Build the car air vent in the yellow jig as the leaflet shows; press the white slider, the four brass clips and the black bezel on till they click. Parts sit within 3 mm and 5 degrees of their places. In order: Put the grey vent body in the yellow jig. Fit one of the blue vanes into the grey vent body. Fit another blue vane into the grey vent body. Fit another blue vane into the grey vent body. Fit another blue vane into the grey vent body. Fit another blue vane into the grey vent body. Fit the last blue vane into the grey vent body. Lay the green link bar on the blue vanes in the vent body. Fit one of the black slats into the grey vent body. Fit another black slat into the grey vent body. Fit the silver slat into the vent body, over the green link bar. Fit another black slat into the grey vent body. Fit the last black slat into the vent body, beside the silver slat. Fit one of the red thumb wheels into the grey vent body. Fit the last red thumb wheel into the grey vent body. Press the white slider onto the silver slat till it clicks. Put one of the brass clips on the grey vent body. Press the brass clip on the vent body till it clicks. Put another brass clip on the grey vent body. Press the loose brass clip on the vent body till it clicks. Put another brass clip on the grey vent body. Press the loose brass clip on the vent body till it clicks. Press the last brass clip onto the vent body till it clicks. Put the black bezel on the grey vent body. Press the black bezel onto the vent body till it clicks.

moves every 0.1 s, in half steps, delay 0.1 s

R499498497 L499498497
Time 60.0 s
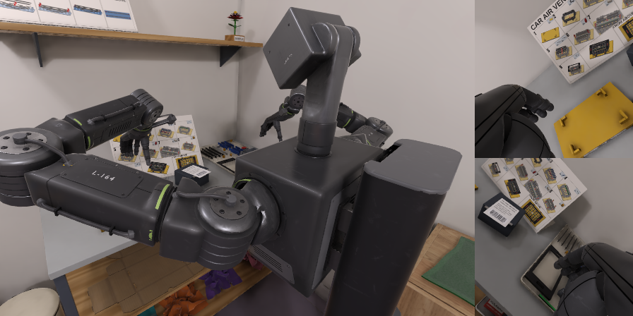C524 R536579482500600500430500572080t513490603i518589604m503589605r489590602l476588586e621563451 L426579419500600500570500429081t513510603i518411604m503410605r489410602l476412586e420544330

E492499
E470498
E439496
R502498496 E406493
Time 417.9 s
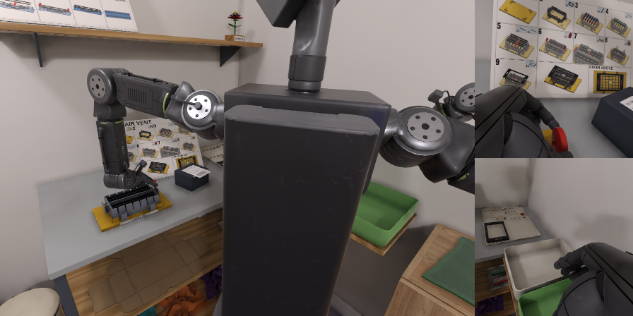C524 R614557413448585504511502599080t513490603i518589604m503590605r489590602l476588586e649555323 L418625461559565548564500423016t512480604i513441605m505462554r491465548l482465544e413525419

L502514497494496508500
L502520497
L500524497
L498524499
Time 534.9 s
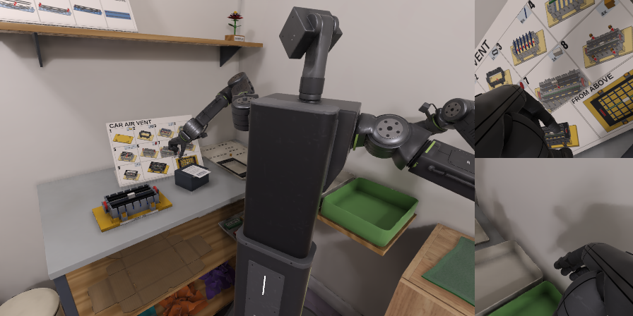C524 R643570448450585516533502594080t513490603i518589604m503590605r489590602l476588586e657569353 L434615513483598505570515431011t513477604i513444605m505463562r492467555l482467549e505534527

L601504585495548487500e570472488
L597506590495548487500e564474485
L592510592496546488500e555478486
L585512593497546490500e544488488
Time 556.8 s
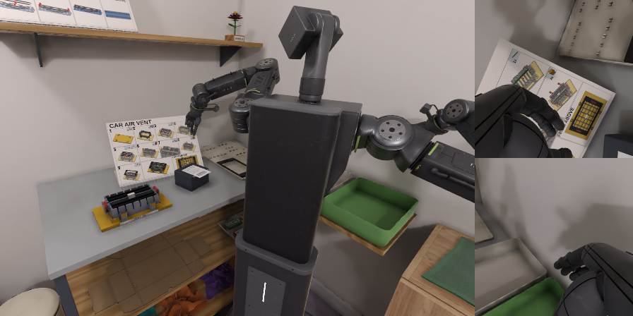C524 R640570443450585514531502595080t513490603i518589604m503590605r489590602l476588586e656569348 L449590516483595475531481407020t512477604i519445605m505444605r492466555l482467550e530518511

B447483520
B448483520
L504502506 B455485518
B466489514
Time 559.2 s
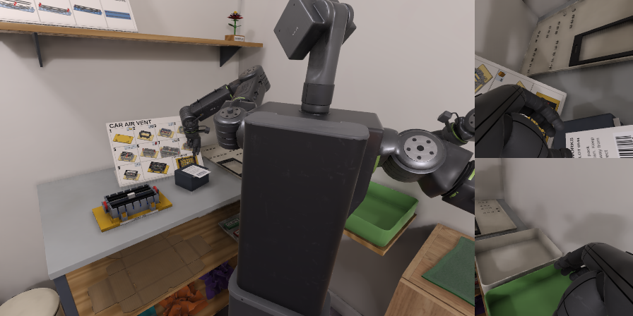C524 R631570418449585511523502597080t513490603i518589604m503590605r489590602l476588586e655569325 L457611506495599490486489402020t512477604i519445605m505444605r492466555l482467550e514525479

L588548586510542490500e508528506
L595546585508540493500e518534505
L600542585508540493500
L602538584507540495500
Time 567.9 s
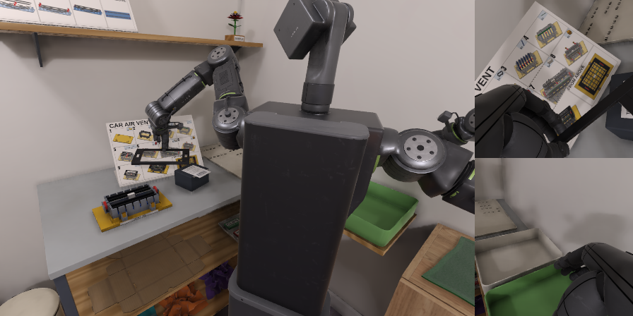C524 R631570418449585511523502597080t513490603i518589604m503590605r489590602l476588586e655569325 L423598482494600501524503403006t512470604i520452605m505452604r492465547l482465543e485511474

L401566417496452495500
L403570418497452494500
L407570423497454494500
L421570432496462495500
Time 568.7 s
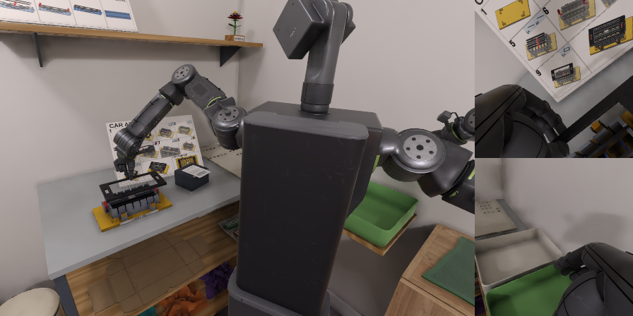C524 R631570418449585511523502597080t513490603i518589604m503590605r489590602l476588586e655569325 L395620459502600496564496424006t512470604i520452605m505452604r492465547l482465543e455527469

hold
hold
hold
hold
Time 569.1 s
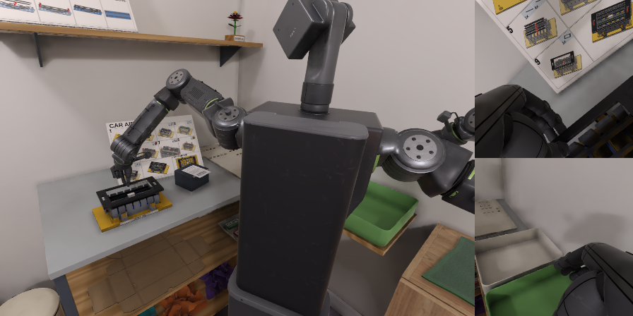C524 R631570418449585511523502597080t513490603i518589604m503590605r489590602l476588586e655569325 L393624458502600496565496424006t512470604i520452605m505452604r492465547l482465543e452531468

hold
hold
L501498498
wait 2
L501502498
L501506498498498499500
L500510500496498498500e496498495
L500512500496498498500
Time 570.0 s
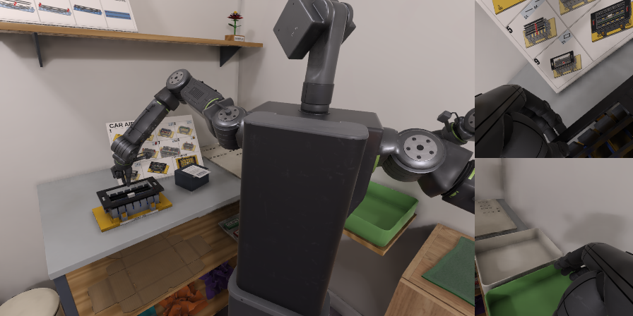C524 R631570418449585510523502597080t513490603i518589604m503590605r489590602l476588586e655569325 L393625458502600496566495425006t512470604i520452605m505452604r492465547l482465543e452531468

L500514500t503481492m499510495r499499500
L501514498
L501514498
L499512497
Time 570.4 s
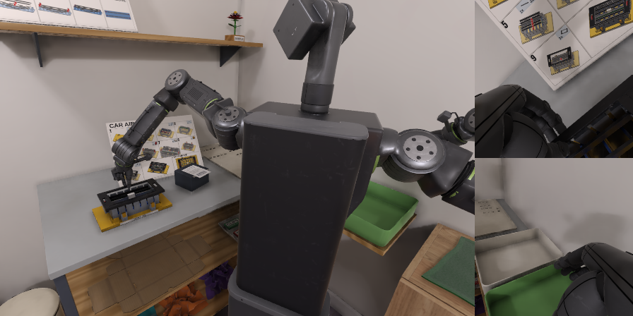C524 R631570418449585511523502597080t513490603i518589604m503590605r489590602l476588586e655569325 L393628458503600494566494425006t513471604i520452605m505452604r491464547l482465543e450531467

hold
L501504498
L501498498
hold
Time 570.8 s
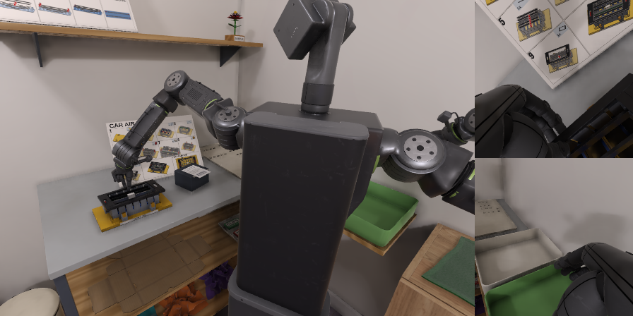C524 R631570418449585511523502597080t513490603i518589604m503590605r489590602l476588586e655569325 L393629458502600494566494425006t513471604i520452605m505452604r491464547l482465543e450532467

hold
hold
hold
hold
L500498500
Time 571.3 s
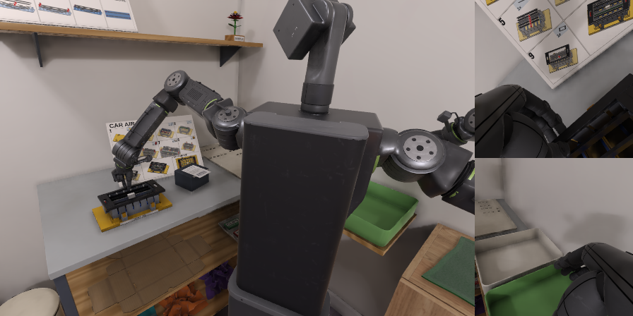C524 R631570418449585511523502597080t513490603i518589604m503590605r489590602l476588586e655569325 L393628458503600494566494425006t513471604i520452605m505452604r491464547l482465543e450532467

L500494500
L500488500
L501486498
L499486497
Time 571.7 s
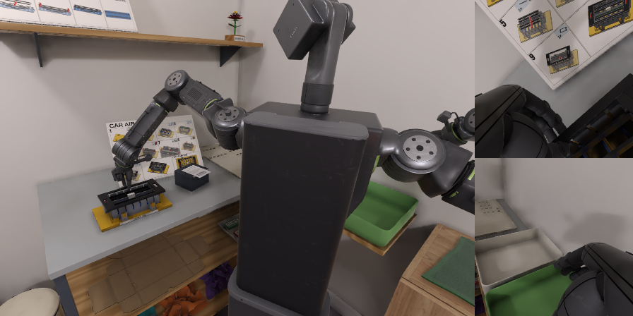C524 R631570418449585510523502597080t513490603i518589604m503590605r489590602l476588586e655569325 L393627458503600494566494425006t513471604i520452605m505453604r491464547l482465543e451531467

L499488497503506504500
L499492497504508505500
L499500497
L499508497504504502500t501480492i498510496m500508496
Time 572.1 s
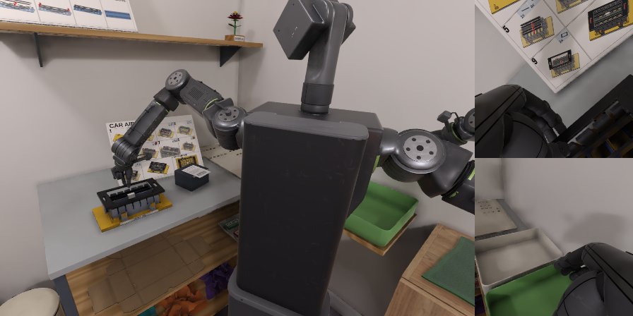C524 R631570418449585510523502597080t513490603i518589604m503590605r489590602l476588586e655569325 L393626458500600496564497423006t513471604i520452605m505453604r491464547l482465543e451531467

L499512497
L501514498
L501514498
L501510498
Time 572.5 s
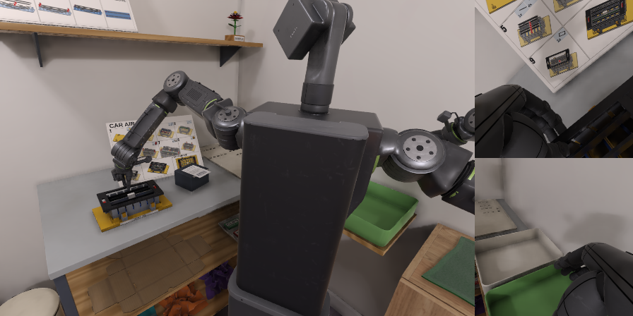C524 R631570418449585510523502597080t513490603i518589604m503590605r489590602l476588586e655569325 L393628458500600497563498422006t512471604i520453604m506452604r491464547l482465543e450532467

hold
hold
hold
Lt501487496i499506498m499506497
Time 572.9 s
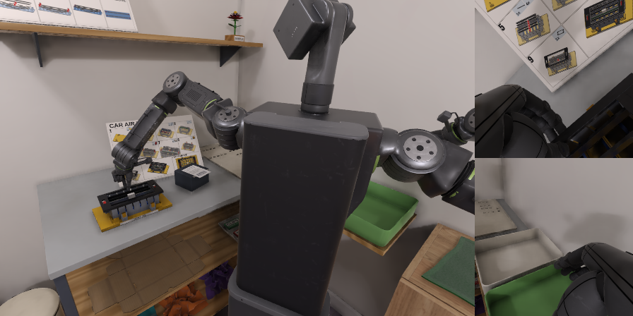C524 R631570418449585511523502597080t513490603i518589604m503590605r489590602l476588586e655569325 L393629458500600497563498422006t512471604i520453604m506452604r491464547l482465543e449533467

L498500499t500497499i500502499m500501499
L497500501t500501500i500499500m500499500
L497498501t500501500i500498500m500499500
L498482499t500502500i500498500m500498500
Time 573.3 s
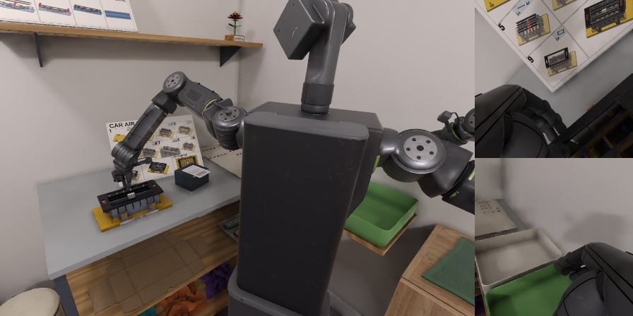C524 R631570418449585511523502597080t513490603i518589604m503590605r489590602l476588586e655569325 L393629458500600497563497422009t512472604i520452605m506451604r491464547l482465543e449533466

L500462500t500502500i500498500m500498500
L500450500t500504500i500495500m500495500r500500501l500500501
L501450498r500500503l500501503
L501466498t501502500m500496501r500501504
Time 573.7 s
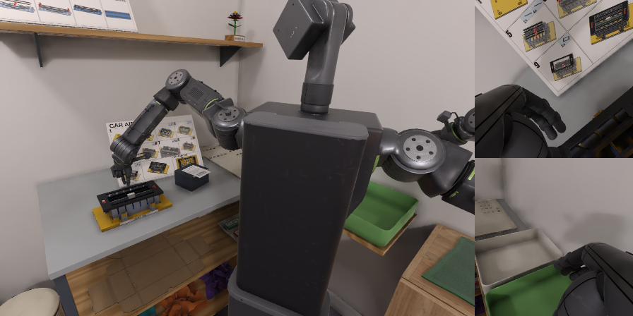C524 R631570418449585510523502597080t513490603i518589604m503590605r489590602l476588586e655569325 L392622458500600497563498422017t512476604i520447605m506446604r491464548l481465544e452530468

Lt501501500i500498501r500502506l501502505
hold
hold
Lr500500502l500500501
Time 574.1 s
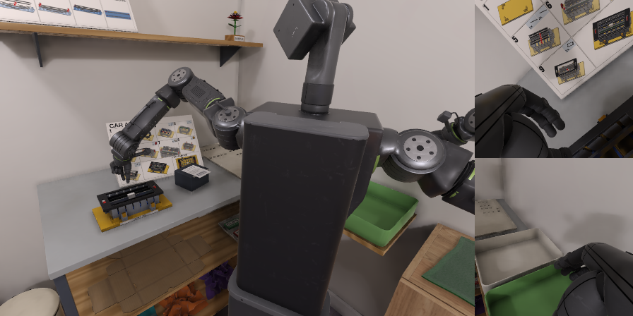C524 R631570418449585510523502597080t513490603i518589604m503590605r489590602l476588586e655569325 L392620458500600497563497422019t512477604i520445606m506445605r491466554l482467549e453529468

Ll500500501
Lt500502501i500497500
Lt500514502i500482500m500490501r500500503l501500502
Lt498533498i500464495m499472499r499493525l500500514
Lt500545489i499457489m498458492r496462541l497483533
Lt499540485i497464486m498456486r496431531l493448532
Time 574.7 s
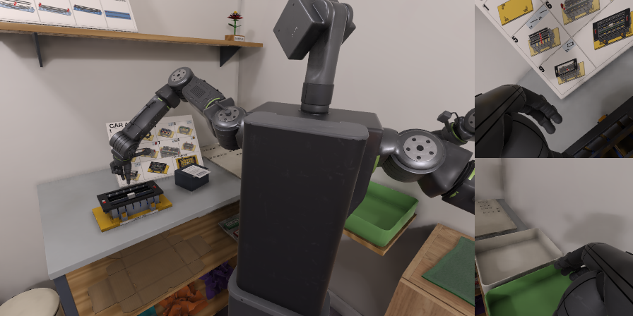C524 R631570418449585511523502597080t513490603i518589604m503590605r489590602l476588586e655569325 L392620458500600497563497422046t512490606i520428606m506434606r491466561l482468553e453529468

Lt499526485i497478488m498471487r499431509l490430508
Lt501511491i498489492m499485491l494443488
Lt501504495m499494496r502483492l498472482
Lr501494496l501492492
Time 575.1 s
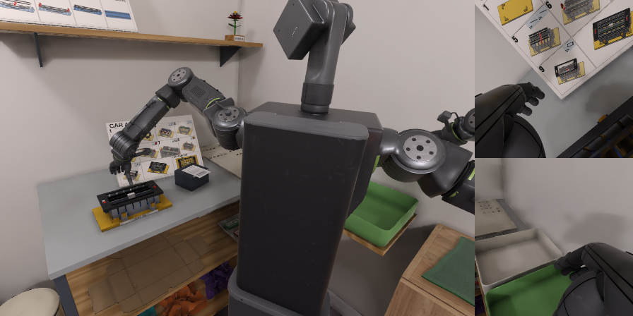C524 R631570418449585511523502597080t513490603i518589604m503590605r489590602l476588586e655569325 L392620458500600497563497422081t511530591i517392591m503392593r489395591l473403579e453529468

L505498491t501498502m500500501r500501502l502500500
L512500482502500501500t500494505i500504503m500503502
L521500470504498502500t500499502i500502502r500501501l501501501
L523500465t500497503i500504504m500506504r500505504l501503504
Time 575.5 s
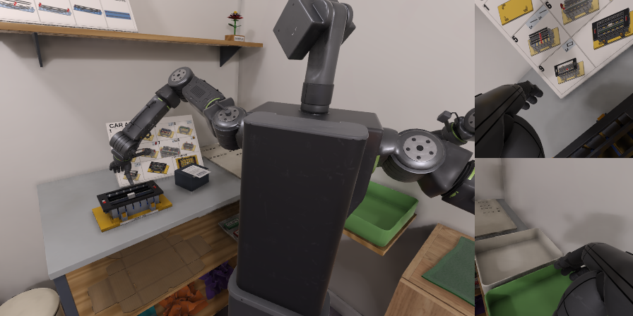C524 R631570418449585510523502597080t513490603i518589604m503590605r489590602l476588586e655569325 L393620457500600497563498422081t513529591i517391590m503390592r489392590l475397572e453529468

L525500461504498500500t500493506i500508507m500510508r500506504
L527500462i500502501m500501500r500505504l501503504e492498494
L524500463504500500500t500491505i500505503m500502501r500504503l501504504e490496493
L523500465504500502500t500502498i500504503m500504502r500504503e490498493
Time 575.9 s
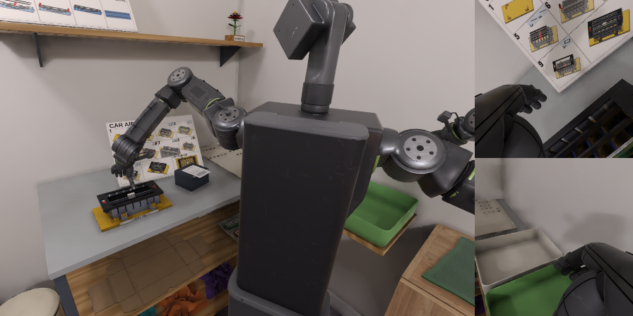C524 R631570418449585510523502597080t513490603i518589604m503590605r489590602l476588586e655569325 L397620452499600499564500423081t512522597i517397596m503398598r489397594l476400576e453529468

L520500472t500499500i500508506m500506505r500505504l500505504
Lt500495503i500504503m500501501r500503502l500502502
Lt501485506i500508503m500504501r500504502l500503502
L502500496t500502499i500503502m500502502r500504502l500502501
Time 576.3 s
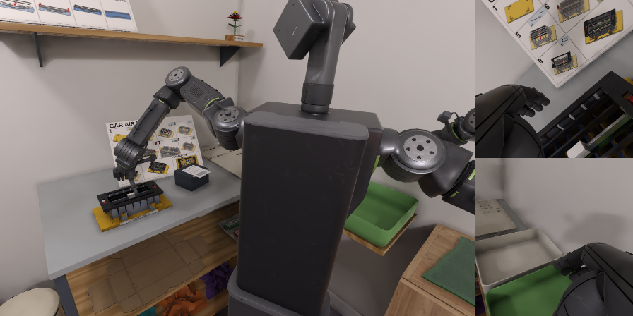C524 R631570418449585511523502597080t513490603i518589604m503590605r489590602l476588586e655569325 L401620447498600501564502423081t512520598i517403600m503401600r490402598l477406581e451529467

Lt500501499m500504503
Lt500504499m500503503
hold
L498502499t500496501i500504501m500502500
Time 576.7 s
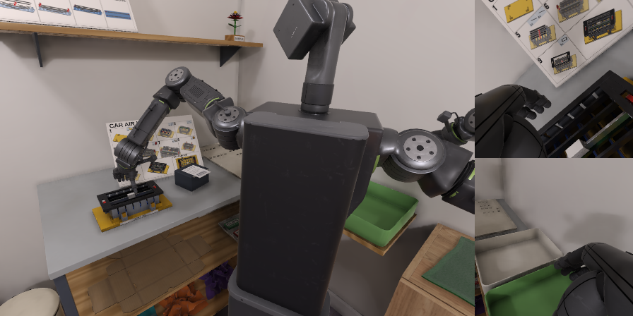C524 R631570418449585511523502597080t513490603i518589604m503590605r489590602l476588586e655569325 L401620447498600501564502423081t513517600i517406602m503404602r490405600l477408582e451529467

L496514498t500501499i501500500
L496524500500502500500t500499500
L496528500500504500500t500501500
L496526500m500499501
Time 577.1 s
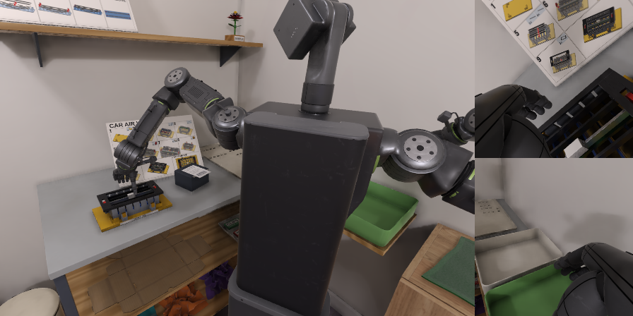C524 R631570418449585511523502597080t513490603i518589604m503590605r489590602l476588586e655569325 L401622447498600501564502423081t513515600i518407602m503406602r490406600l477408582e450530466

L498524499
L499520497
hold
hold
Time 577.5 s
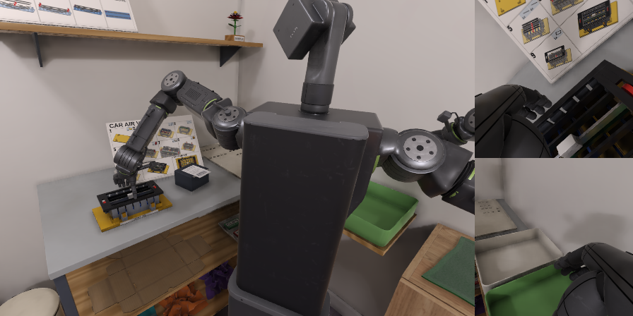C524 R631570418449585511523502597080t513490603i518589604m503590605r489590602l476588586e655569325 L400627447498600501562502422081t513515601i518406602m503405603r490406600l477408582e448532465

hold
hold
L500502500
hold
hold
Lt500499501
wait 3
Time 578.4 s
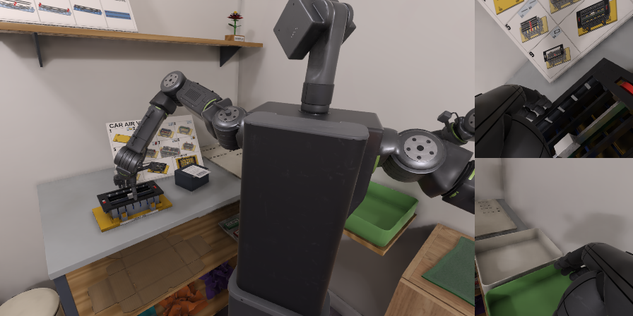C524 R631570418449585511523502597080t513490603i518589604m503590605r489590602l476588586e655569325 L400627447499600501562501422081t513516601i518406602m503405603r490406600l477408582e448532465

hold
L502502496
L502502496503498499500
L503502495
L505502496t500499500
L505502496502498501500
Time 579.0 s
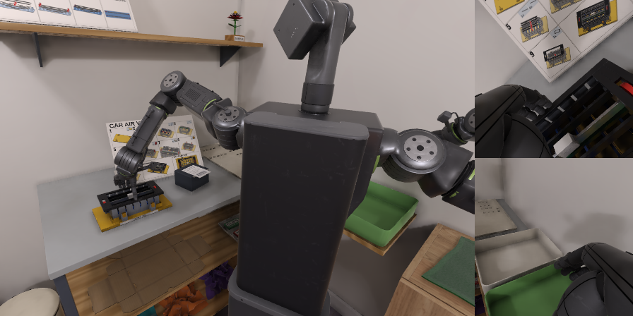C524 R631570418449585511523502597080t513490603i518589604m503590605r489590602l476588586e655569325 L400627447499600501563501422081t512515601i518406602m503405603r490406600l477408582e447532465

L504502497504498502500
Lt502501499
hold
hold
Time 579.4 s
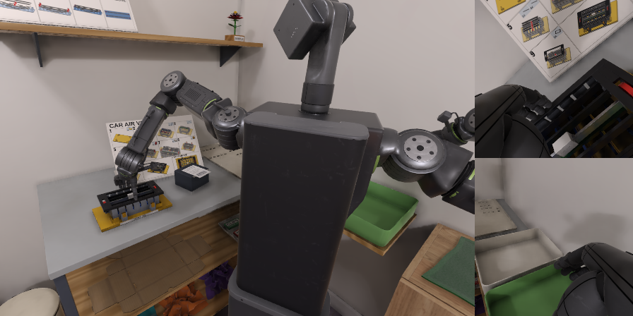C524 R631570418449585511523502597080t513490603i518589604m503590605r489590602l476588586e655569325 L401627447499600502564502423081t511514601i518406602m503405603r490406600l477408582e447532465

Lt501501500
hold
hold
L499504497t499500500
L499508497
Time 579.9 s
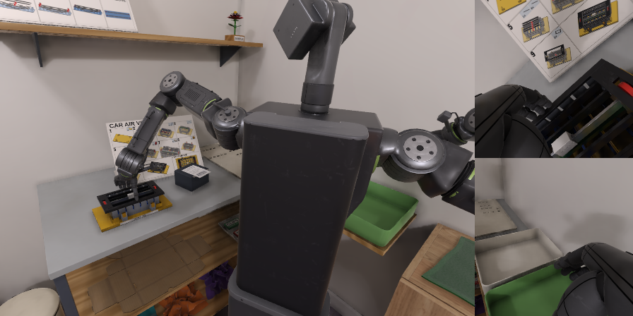C524 R631570418449585511523502597080t513490603i518589604m503590605r489590602l476588586e655569325 L401628447498600502564503423081t513515601i518406602m503405603r490406600l477408582e447533465

L499510497
Lm500501500
L500500500
L500488500
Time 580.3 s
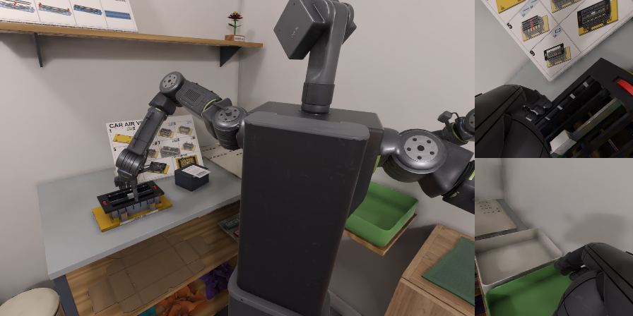C524 R631570418449585511523502597080t513490603i518589604m503590605r489590602l476588586e655569325 L401628446498600503564503423081t513515601i518406602m503405603r490406600l477408582e447533464

L500470500
L500452500
L501444498
L501448498
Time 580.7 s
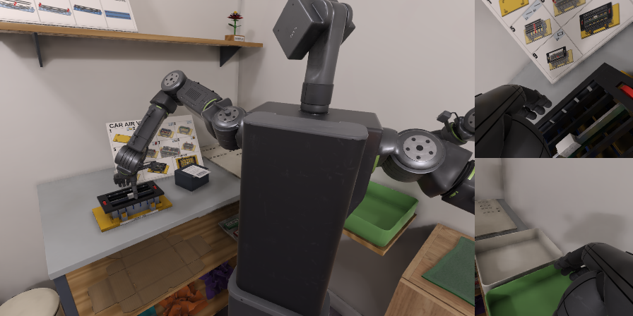C524 R631570418449585510523502597080t513490603i518589604m503590605r489590602l476588586e655569325 L401625447498600502564503423081t513515601i518406602m503406603r490406600l477408582e449531466

L501466498
hold
L498494499
hold
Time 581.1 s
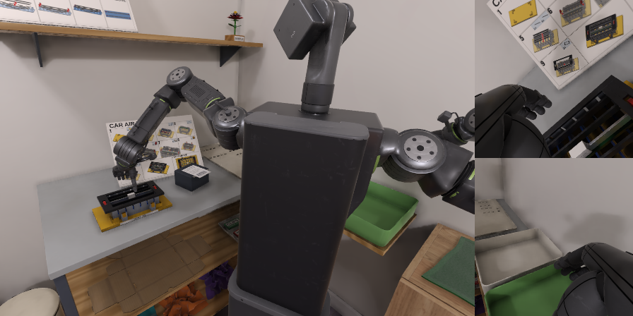C524 R631570418449585511523502597080t513490603i518589604m503590605r489590602l476588586e655569325 L401618446498600502564503423081t512515601i518406602m503406603r490406600l477408582e452529467

hold
hold
L501480498
L502460496498500499500e514470499
L504446493494500494500e521454495
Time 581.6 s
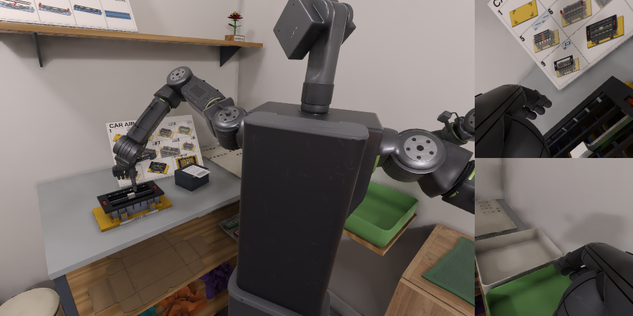C524 R631570418449585511523502597080t513490603i518589604m503590605r489590602l476588586e655569325 L401617447498600503564503423081t512515601i518406602m503406603r490406600l477408582e453528468

L508442489490500490500e526454498
L511442483482500483500
L516444479475500480500
L517444477470500475500
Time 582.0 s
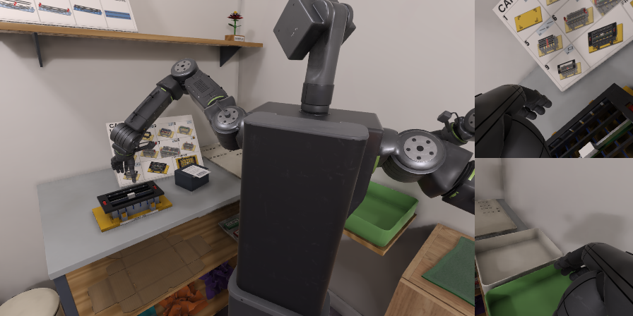C524 R631570418449585511523502597080t513490603i518589604m503590605r489590602l476588586e655569325 L403607444505600495563493423081t512515601i518406602m503406603r490406600l477408582e459520468

L518446475469500474500
L517450477471500478500
L516460479475500482500e522486505
L510474485484498487500e512484499
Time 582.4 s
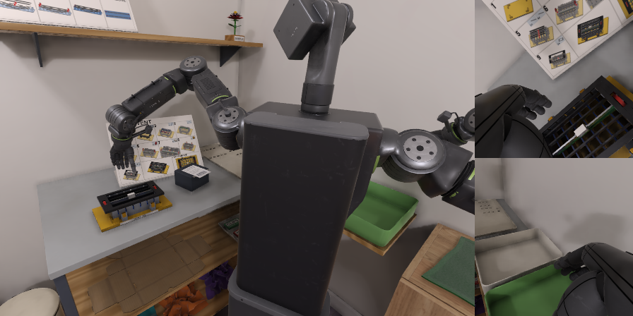C524 R631570418449585510523502597080t513490603i518589604m503590605r489590602l476588586e655569325 L406599441517597480561474425081t512515601i518406602m503406603r490406600l477408582e463519470

L505486491
hold
hold
hold
